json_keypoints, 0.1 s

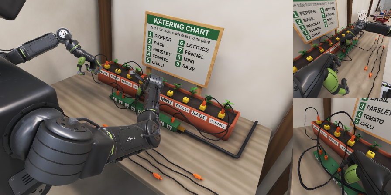R 624 47 70, -18 38 -91, 91 41 -1, 0, tips 15 36 123, 16 58 124, 7 45 63, -10 42 56, -22 42 51. L 484 236 189, -34 -40 -85, -82 57 7, 27, tips 16 -18 107, 17 -76 108, 6 -43 75, -10 -40 66, -21 -39 59. Base. Camera -79 -469 664, 70 45 -56, 58 -81 8
{"right": {"points": [645.7, 1.3, 178.5, 614.4, 42.4, 69.7, 633.1, 50.7, 69.4], "thumb": [14.9, 36.1, 123.5], "index": [15.8, 58.4, 124.5], "middle": [6.7, 44.8, 63.2], "ring": [-10.0, 41.9, 56.3], "little": [-21.7, 41.7, 51.4]}, "left": {"points": [525.2, 284.0, 290.7, 465.0, 249.5, 190.1, 503.3, 223.1, 187.0], "thumb": [16.2, -18.0, 106.7], "index": [16.5, -75.8, 107.9], "middle": [5.7, -43.4, 74.6], "ring": [-9.8, -40.2, 65.8], "little": [-21.2, -39.0, 59.4]}, "base": [0.0, 0.0, 0.000]}

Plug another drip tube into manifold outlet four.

{"right": {"points": [644.6, 7.0, 179.4, 613.3, 47.9, 70.6, 632.0, 56.3, 70.3], "thumb": [17.0, 53.6, 117.1], "index": [18.5, 41.8, 118.0], "middle": [6.6, 44.8, 63.1], "ring": [-10.5, 41.4, 56.8], "little": [-21.0, 40.8, 52.1]}, "left": {"points": [525.2, 283.9, 290.7, 464.8, 249.5, 190.1, 503.5, 222.8, 187.0], "thumb": [16.9, -17.8, 106.4], "index": [16.3, -75.7, 108.1], "middle": [5.7, -43.4, 74.7], "ring": [-9.8, -40.2, 65.3], "little": [-20.7, -39.1, 58.7]}}
